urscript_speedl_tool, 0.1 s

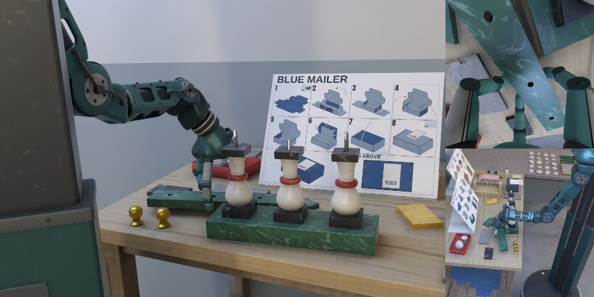R -38 393 1083, 0 100 1, -97 0 -25, 54, tips 0 -27 148, 46 26 152, -23 13 149. Base. Camera 428, -2 25 97, 100 6 0

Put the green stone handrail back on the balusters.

speedl(in_tool([0.019, -0.014, -0.207, 0.00, 0.00, 0.00]), a=5)
rq_move(187)
set_thumb([0.000, 0.000, 0.000])
set_index([0.000, 0.000, 0.000])
set_middle([0.000, 0.000, 0.000])
set_base([0.000, 0.000, 0.00])
